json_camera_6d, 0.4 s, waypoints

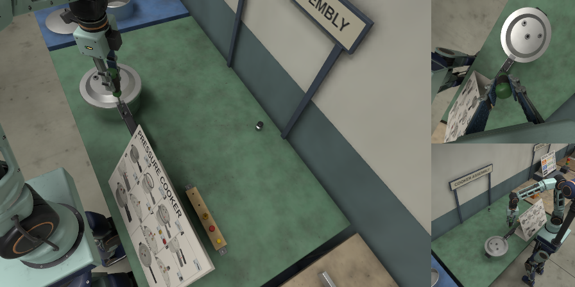R -295 -183 762, -11 50 86, 19 -84 51, 30. Base. Camera 1767, 10 -49 -86
{"arm": {"position": [-0.295, -0.183, 0.762], "rotation": [-0.975, -0.221, 0.007, 0.194, -0.839, 0.508], "gripper": 0.030}, "base": [0.000, 0.000, 0.000]}

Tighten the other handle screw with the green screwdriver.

{"arm": {"position": [-0.296, -0.182, 0.760], "rotation": [-0.767, 0.509, -0.390, -0.632, -0.703, 0.325], "gripper": 0.021}, "base": [0.000, 0.000, 0.000]}
